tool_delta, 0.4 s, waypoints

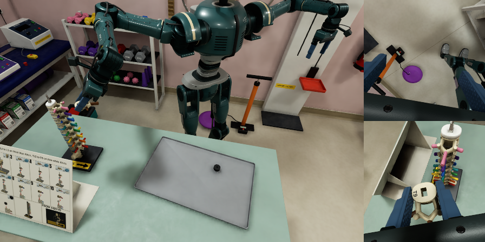R -352 462 544, -65 74 -19, -27 0 96, 34. L 732 474 1015, 0 100 -1, -87 0 -49, 110. Base. Camera 840, 2 70 71, 100 -2 0

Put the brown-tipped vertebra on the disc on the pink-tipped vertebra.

R587551523464505537493 L500500500 B500500500
